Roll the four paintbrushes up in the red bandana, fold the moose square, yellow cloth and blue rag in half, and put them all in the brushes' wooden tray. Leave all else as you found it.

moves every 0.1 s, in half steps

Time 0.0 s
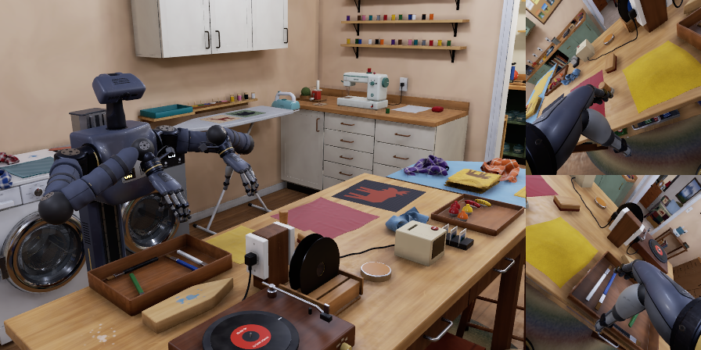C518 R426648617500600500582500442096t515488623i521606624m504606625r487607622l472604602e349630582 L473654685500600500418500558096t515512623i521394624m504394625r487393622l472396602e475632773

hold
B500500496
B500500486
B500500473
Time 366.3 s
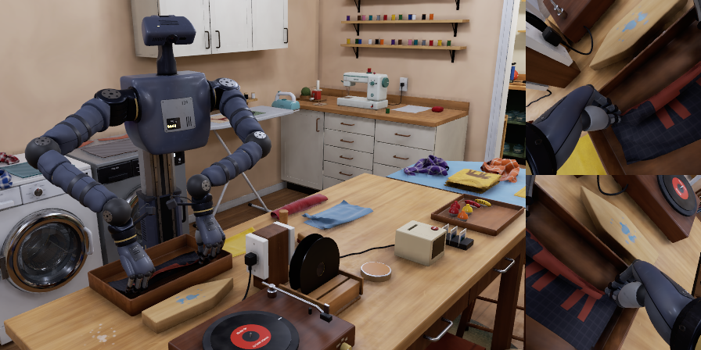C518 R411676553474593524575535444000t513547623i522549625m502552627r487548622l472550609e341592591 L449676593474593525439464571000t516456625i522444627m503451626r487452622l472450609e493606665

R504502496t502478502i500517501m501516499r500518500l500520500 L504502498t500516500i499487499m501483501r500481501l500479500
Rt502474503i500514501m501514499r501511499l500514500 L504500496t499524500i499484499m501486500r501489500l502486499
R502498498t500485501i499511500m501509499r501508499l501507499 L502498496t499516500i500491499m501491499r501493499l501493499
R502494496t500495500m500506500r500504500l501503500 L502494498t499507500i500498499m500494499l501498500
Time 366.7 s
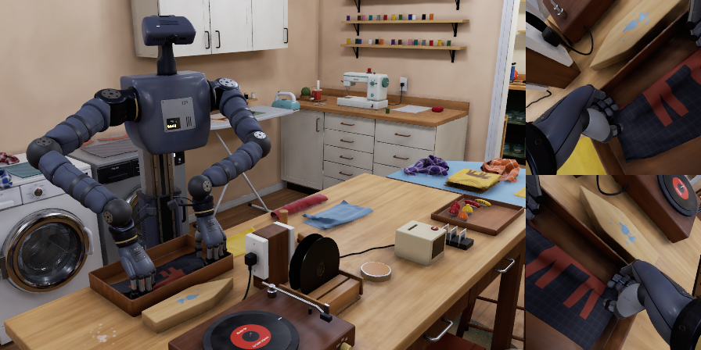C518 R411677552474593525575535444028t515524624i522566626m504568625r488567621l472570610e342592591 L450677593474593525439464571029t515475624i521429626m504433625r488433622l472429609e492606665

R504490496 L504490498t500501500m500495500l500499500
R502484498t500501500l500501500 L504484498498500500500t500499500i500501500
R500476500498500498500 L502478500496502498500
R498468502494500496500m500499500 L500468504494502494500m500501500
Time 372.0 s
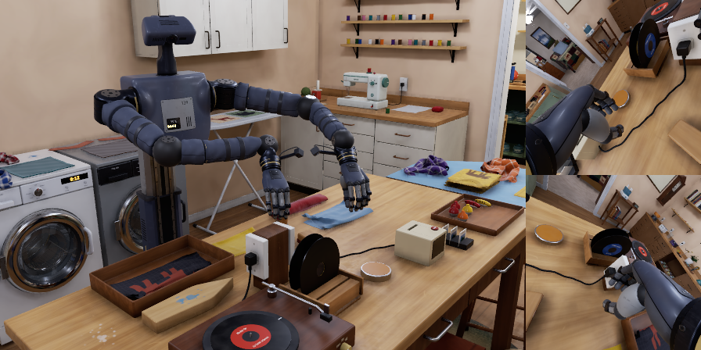C518 R511646606502599490523490403030t515524624i521569625m504570625r487570622l473572609e426597612 L566645618502599490480510597030t515476624i521431625m504430625r488431622l472428609e541585723

B500500521
R502500502 L502500502 B500500536
L504500506 B500500549
R504498506 B500500559
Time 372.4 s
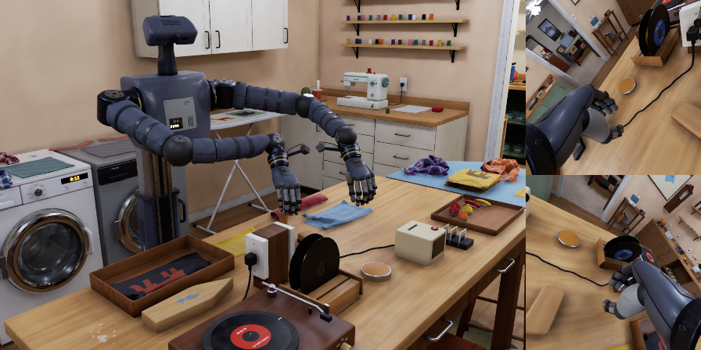C518 R521646617503599490532490406030t515524624i521569625m504570625r487570622l473572609e436597615 L575645635504599490471510595030t515476624i521431625m504430625r488431622l472428609e540585736

R502498506 B500500566
L498500502 B500500570
B500500570
B500500567
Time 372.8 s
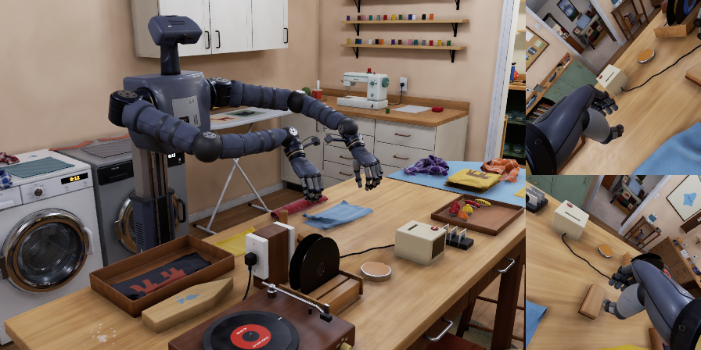C518 R539645644505599491551490415030t515524624i521569625m504570625r487570622l473572609e457597624 L587646673505599491451510587030t515476624i521431625m504430625r488431622l472428609e532585765

B500500562
B500500553
B500500541
R498500496 L498498496 B500500527
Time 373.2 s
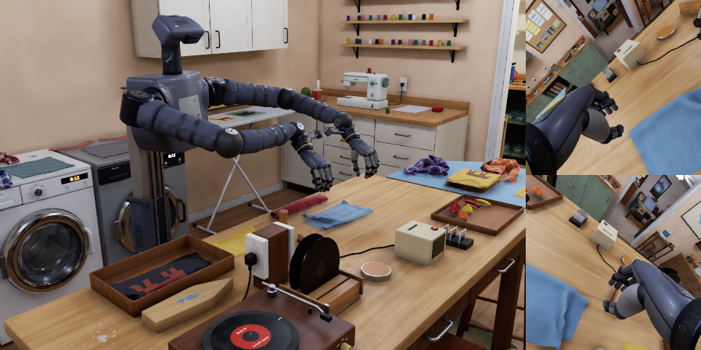C518 R549645668506599492565490425030t515524624i521569625m504570625r487570622l473572609e471597634 L592646704507599492438511577030t515476624i521431625m504430625r488431622l472428609e522585785

L498498494 B500500513
R498500494 L498498492
R498500494 L500500494
hold
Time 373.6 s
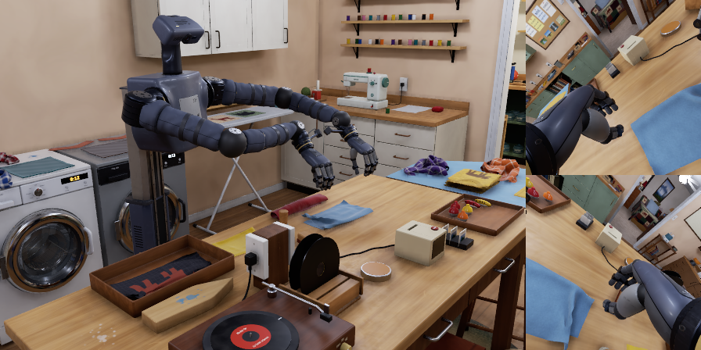C518 R550645670507599492567490426030t515524624i521569625m504570625r487570622l473572609e473597635 L592645708507599492436510576030t515476624i521431625m504430625r488431622l472428609e520585787

hold
hold
R502510500 L502510498
R504522496502500502500 L506522494502500502500
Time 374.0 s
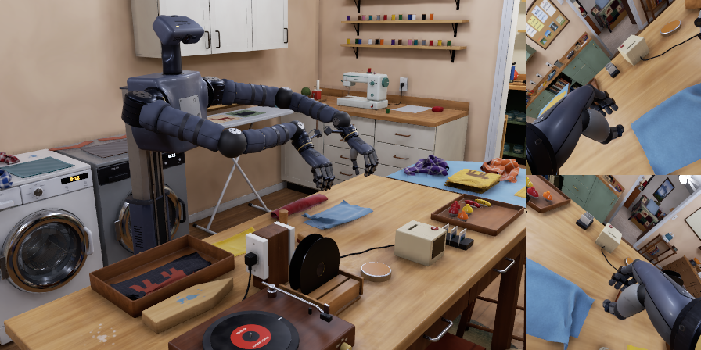C518 R550646670507599492567490426030t515524624i521569625m504570625r487570622l473572609e472597635 L592646708507599492436510576030t515476624i521431625m504430625r488431622l472428609e520585787

R506536494504500502500 L509536490504500502500
R508546492504500502500 L513546489504500504500
R510554495504498504500 L515554489504500504500
R510558495506498504500 L517558489506500504500
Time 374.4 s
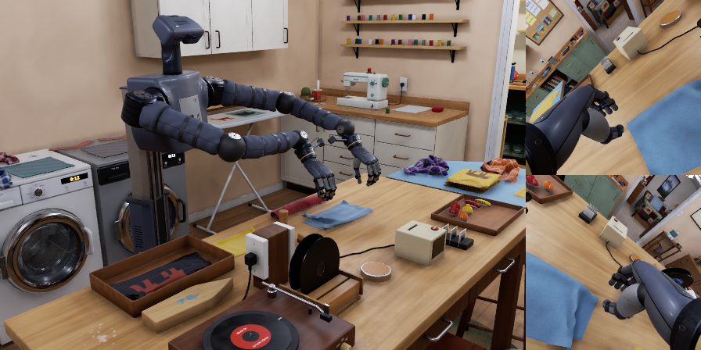C518 R552656669504600495567494426030t515524624i521569625m504570625r487570622l473572609e471601637 L594656706504600495436506576030t515476624i521431625m504430625r488431622l472428609e522590780

R508558494506500504500 L517556489506498504500
R508552492504500504500 L513552489504498502500
R508544494504500502500 L511544491504500502500
R506534496504500500500 L510536493504500502500
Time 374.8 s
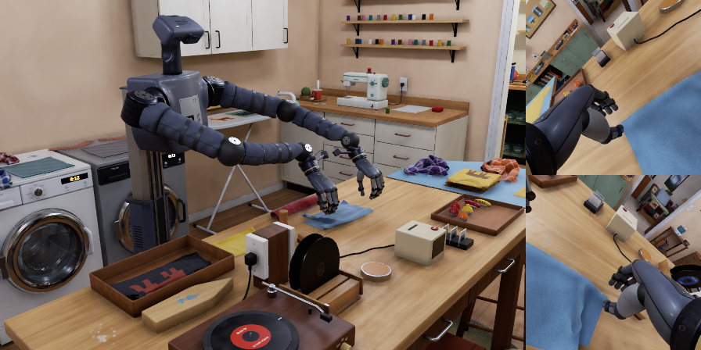C518 R554668668501600499567499426030t515524624i521569625m504570625r487570622l473572609e470606641 L597668703501600499435501576030t515476624i521431625m504430625r488431622l472428609e522597769

R504526496e500502508 L508528494
R504520496502498502500 L504520496502500500500
L502508498
R500502502500500500500
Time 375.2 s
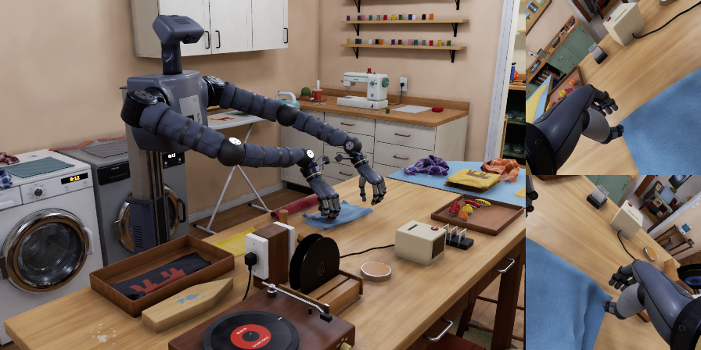C518 R555673667499600500568501427030t515524624i521569625m504570625r487570622l473572609e470606643 L599672702500600500435500576030t515476624i521431625m504430625r488431622l472428609e522599764

hold
hold
hold
hold
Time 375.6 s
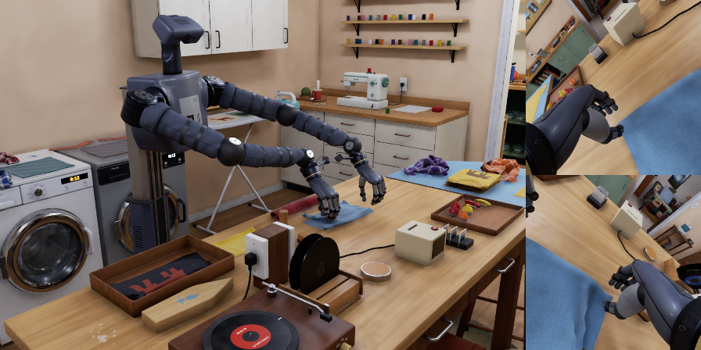C518 R555672668500600500568500427030t515524624i521569625m504570625r487570622l473572609e470606643 L599672703500600500435500576030t515476624i521431625m504430625r488431622l472428609e522599764

R494498504500496500500
R487498511500490500500
R481500517500484500500
R477500521500478500500
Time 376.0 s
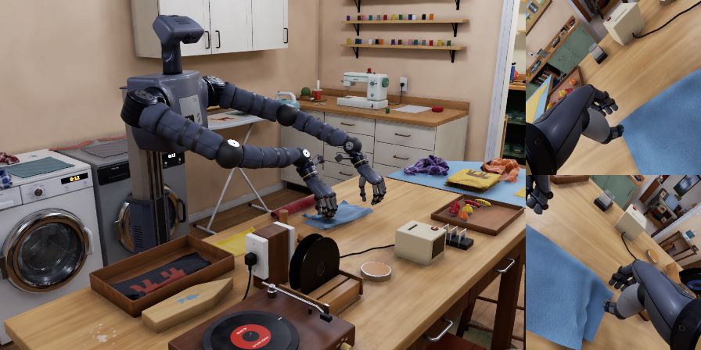C518 R551672670500600500574500433030t515524624i521569625m504570625r487570622l473572609e469607640 L599672703500600500435500576030t515476624i521431625m504430625r488431622l472428609e522599764

R475498527500474500500
R472498531500472500500
R470500530500472500500
R470500530500472500500
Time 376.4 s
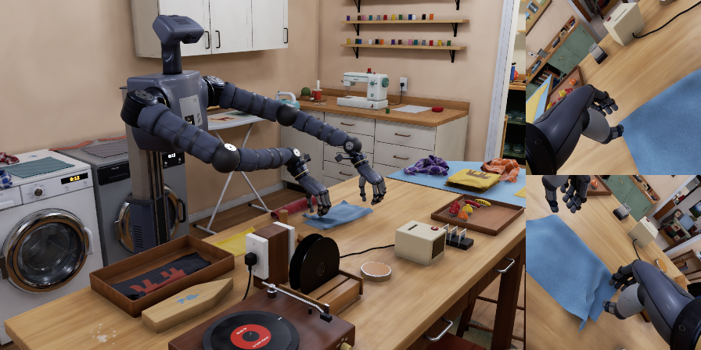C518 R545672677500600499587500451030t515524624i521569625m504570625r487570622l473572609e467609634 L599672703500600500435500576030t515476624i521431625m504430625r488431622l472428609e522599764

R472500529500470500500e493498474
R474500529502470500500
R475498527502472500500
R477500525500472500500
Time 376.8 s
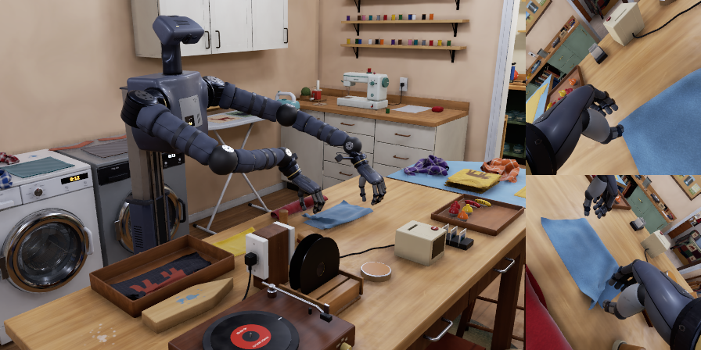C518 R539672683501600500596499471030t515524624i521569625m504570625r487570622l473572609e465609628 L599672703500600500435500576030t515476624i521431625m504430625r488431622l472428609e522599764

R479508523500472500500
R481516519500476502500
R485526515500480502500
R489530513500484500500
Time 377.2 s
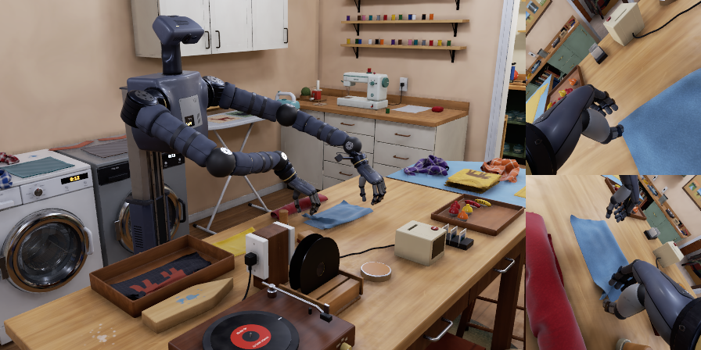C518 R536676687500600500599500489030t515524624i521569625m504570625r487570622l473572609e464610626 L599672703500600500435500576030t515476624i521431625m504430625r488431622l472428609e522599764

R494526508500488500500
R496520506500490500500e498502500
Re500498500
hold
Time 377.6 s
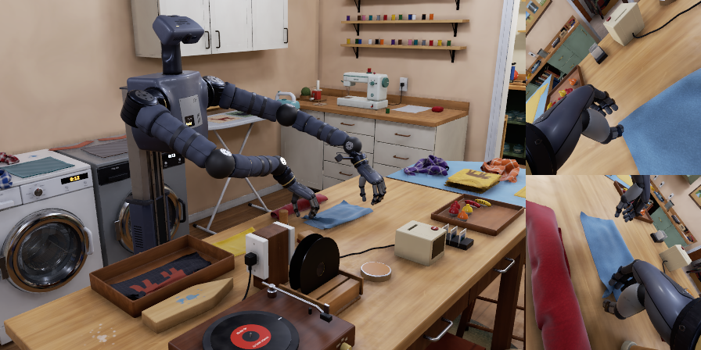C518 R535680688500600500600500494030t515524624i521569625m504570625r487570622l473572609e463611627 L599672703500600500435500576030t515476624i521431625m504430625r488431622l472428609e522599764

R500500500
hold
Rt500503500i500496500m500496500r500496500l500496500
Rt500504500i500495500r500495500l500495500
R498502500i500495500m500495500r500495500l500495500
Rt500503500i500495500m500495500r500495500l500495500
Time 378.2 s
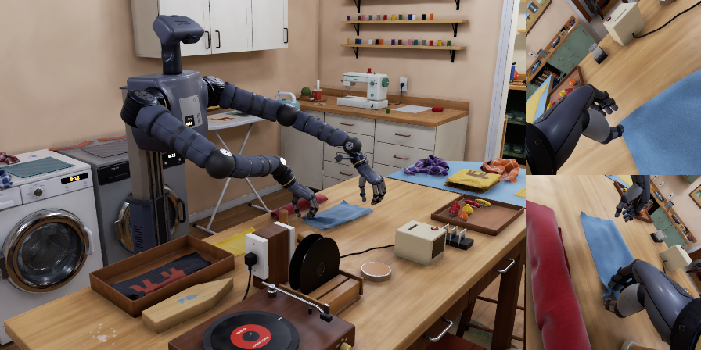C518 R535680688500600500600500494022t515528624i521564625m504565625r487564622l472566609e463612627 L599672703500600500435500576030t515476624i521431625m504430625r488431622l472428609e522599764

R500502500t500503500i500495500m500495500r500495500l500495500
Rt500503500i500495500m500495500r500495500l500494500
Rt499504500i500495500m500495500r500495500l500494500
Ri500495500m500495500r500495500l500494500
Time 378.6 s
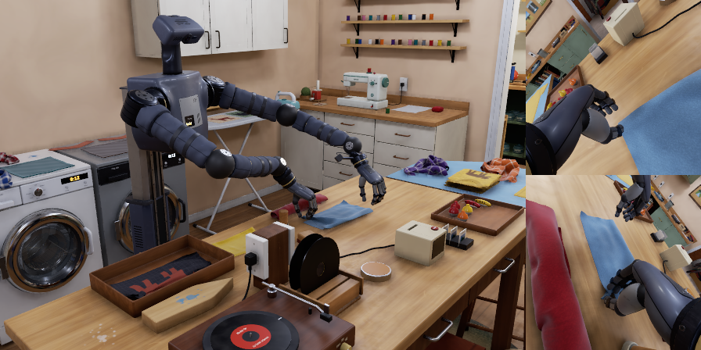C518 R535680688500600500600500494011t515532624i521558626m504558625r487558622l472559609e463612627 L599672703500600500435500576030t515476624i521431625m504430625r488431622l472428609e522599764

Rt500504500i500495500m500495500r500495500l500494500
Rt500504500i500494500m500495500r500494500l500494500
Rt500504500i500494500m500495500r500494500l500494500
Rt500504500i500494499m500495500r500494500l501495500
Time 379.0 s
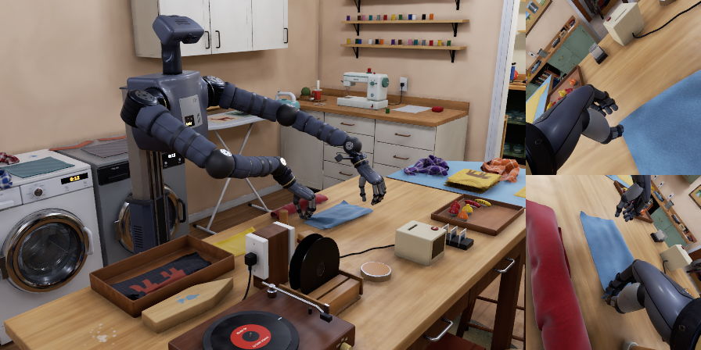C518 R535680688500600500600500494001t515536624i521552626m504552625r487551622l472551610e463612627 L599672703500600500435500576030t515476624i521431625m504430625r488431622l472428609e522599764

Rt500505500i500494498m500495500r500495500
Rt500505500m500495500
Rt500505500
Rt500506500
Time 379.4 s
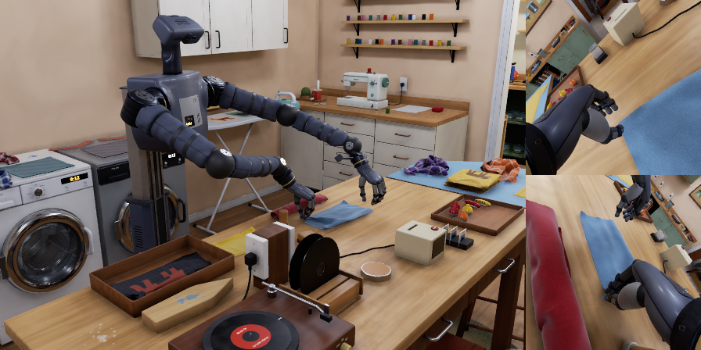C518 R535680688500600500600500494000t514539625i522549625m504547626r487547622l473549610e463612627 L599672703500600500435500576030t515476624i521431625m504430625r488431622l472428609e522599764

Rt501507499
Rt501508499
Rt501510496m501497498
R498498500t502513495i499494498m501496498
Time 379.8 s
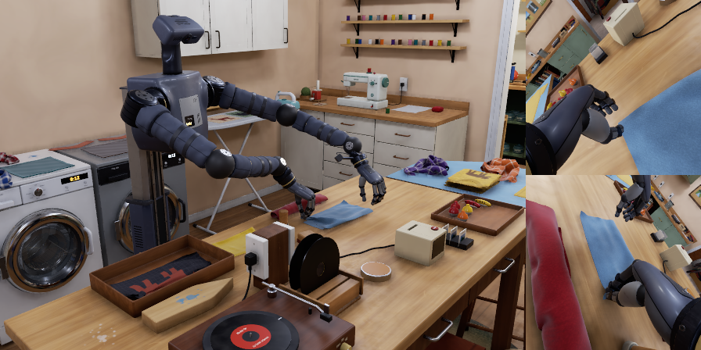C518 R535680688500600500600500494000t514542625i522551626m504548626r487547622l473549610e463612627 L599672703500600500435500576030t515476624i521431625m504430625r488431622l472428609e522599764

R496494502498500500500t501506497i499499499m500501499r500505500l499504500
R494492502494500500500t501494499i500507500m499510500r500510500l498512500
R496494502t500486500i500514500m500517499r499517500l499520501
R498498500498500500500t500486500i500513500r501512500l500514500
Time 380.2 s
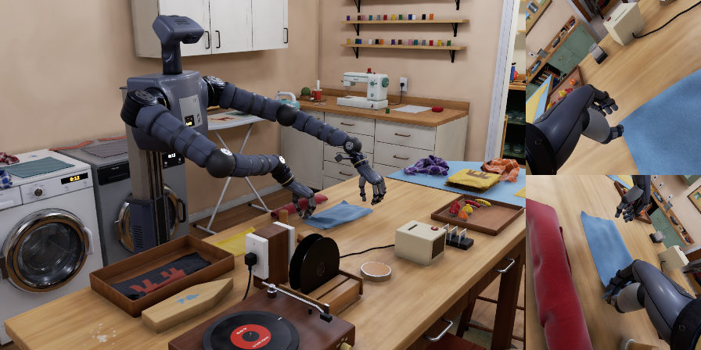C518 R534679688500600497600500494012t515534624i522560626m504561625r487560622l471565610e463611627 L599672703500600500435500576030t515476624i521431625m504430625r488431622l472428609e522599764

Ri499509500m500509500r501508500l501507499
Rr501505500l501502499
hold
R500500500
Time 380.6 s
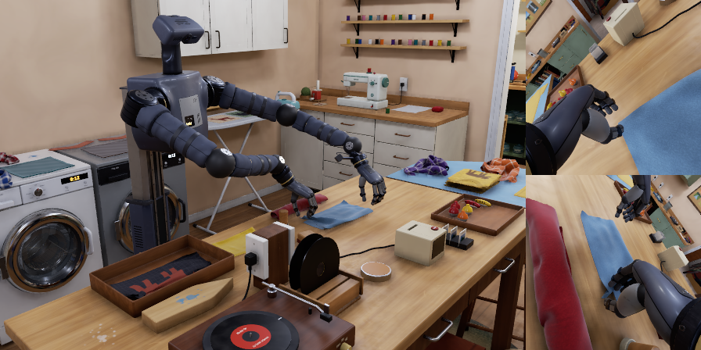C518 R534679688500600497600500494023t515528624i521566625m504566625r488567622l472568609e463611627 L599672703500600500435500576030t515476624i521431625m504430625r488431622l472428609e522599764

R500504502498500500500
R498508502496500500500 L500500500
R498510500496500502500
R498510500496500502500
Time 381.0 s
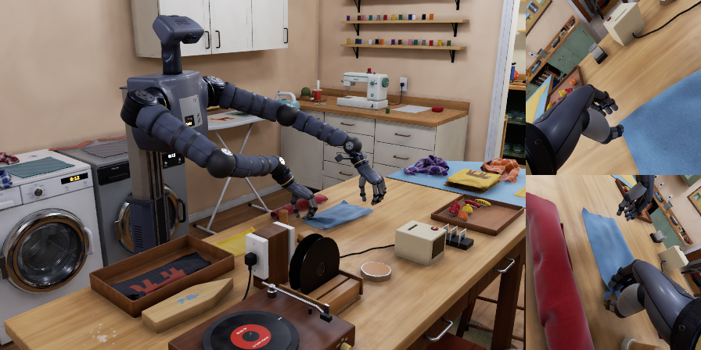C518 R534681688499600494600500494023t515528624i521566625m504566625r488567622l472569609e463612628 L599672703500600500435500576030t515476624i521431625m504430625r488431622l472428609e522599764

R498506502496500500500
hold
hold
hold
R498502500500500498500t500505500i500495500m500495500r500495500l500495500
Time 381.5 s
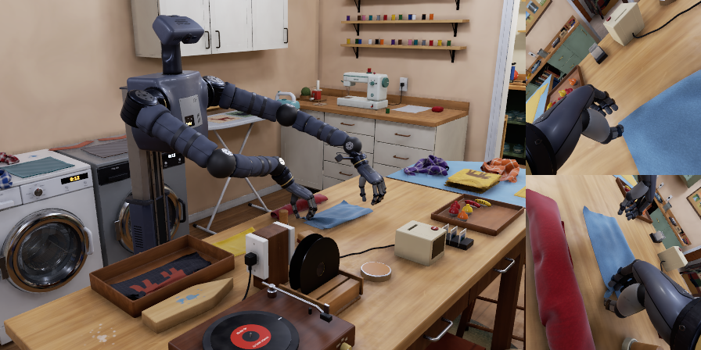C518 R534681689500600493600500494024t515528624i521566625m504566625r488567622l472569609e464612629 L599672703500600500435500576030t515476624i521431625m504430625r488431622l472428609e522599764

R496504502
R496504502500500498500i500494500m500494500r500494500l500495500
Rt500504500i500494500m500494500r500494500l500495500
Ri500494500m500495500r500494500l500495500
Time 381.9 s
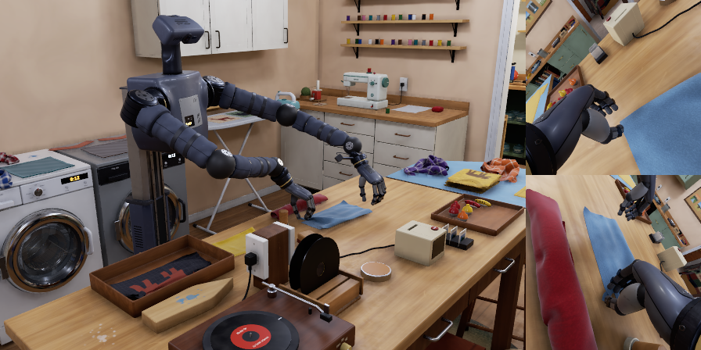C518 R533682689501600493600498494012t515533624i521559626m504559626r488560622l472562609e463613629 L599672703500600500435500576030t515476624i521431625m504430625r488431622l472428609e522599764

Rt500503501i500494500m500494500r500494500l500495500
Rt500504501i500494500m500494500r500494500l500495500
Rt500505500i500493500m500494500r500494500l500495500
Rt500507499i500493498m500494499r500494499l500494500
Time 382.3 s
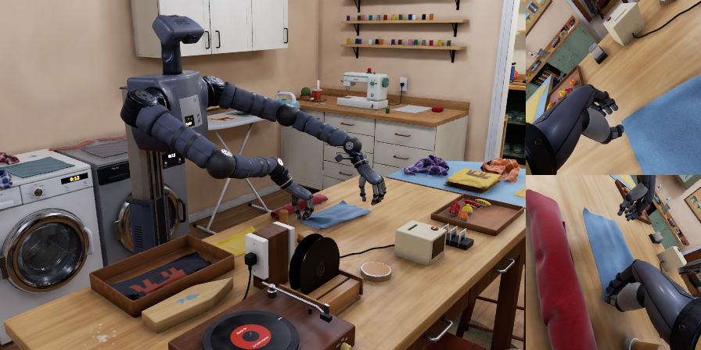C518 R533682689501600493600498494001t515537625i521553626m504553626r488552622l472555609e463613629 L599672703500600500435500576030t515476624i521431625m504430625r488431622l472428609e522599764

Rt500508499m500494499r500495499l501494500
Rl501495500
Rt501508499
hold
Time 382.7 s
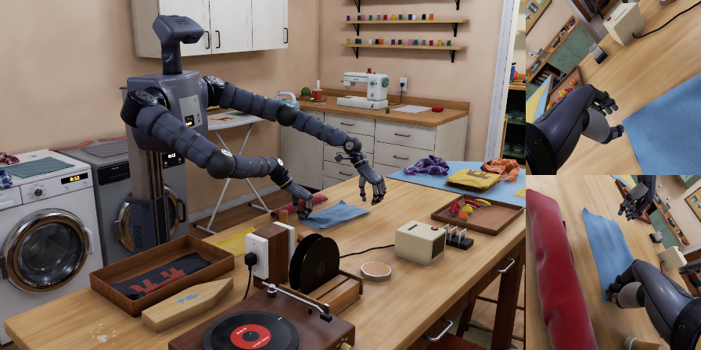C518 R533682689501600493600498494000t514539626i521548625m503548625r488547621l473549609e463613629 L599672703500600500435500576030t515476624i521431625m504430625r488431622l472428609e522599764

Rt502515495i500493498m501497499
Rt504525489i499488495m501494497
Rt505531484i498484492m501491495
Rt505529485
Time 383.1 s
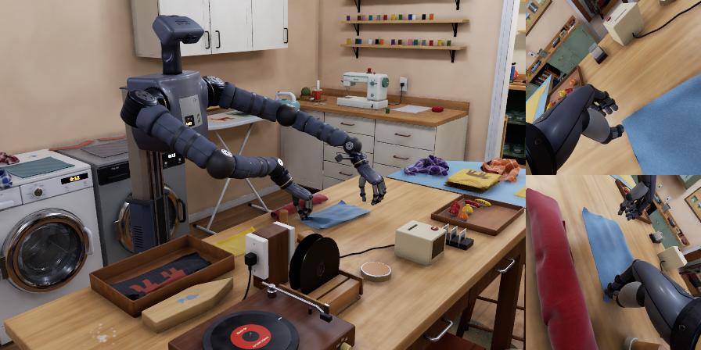C518 R533682689501600493600498494000t513548622i522546624m502547625r488547621l473549609e463613629 L599672703500600500435500576030t515476624i521431625m504430625r488431622l472428609e522599764

Rt505525487i496486493
Rt506522489
R500498500
R500492500502494500500t505512494i499494497m502497497r499505501l499505501
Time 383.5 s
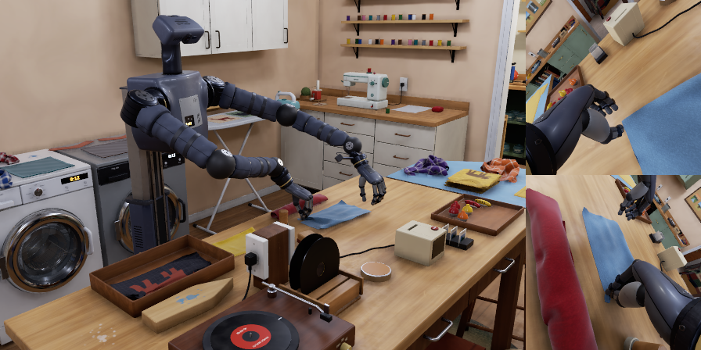C518 R533682689501600493600498494000t512549622i521546624m502548626r488547621l473549609e463613629 L599672703500600500435500576030t515476624i521431625m504430625r488431622l472428609e522599764

R500486502504488500500t504492500i500509501m501510500r499516503l498512501
R502486504504482500500t503481502i501517502m501516500r498519501l499517500
R502490504504476500500t503477503i501518501m501516500r501513499e503482482
R504492506502472500500i500513500m501511500r501507498l501506499
